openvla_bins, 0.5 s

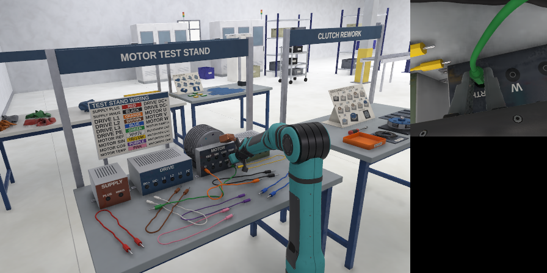R 149 157 1591, -32 46 83, -87 21 -45, 16. Base. Camera 735, -5 -94 -33

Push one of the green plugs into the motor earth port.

123 125 137 128 128 128 24 128 128 128
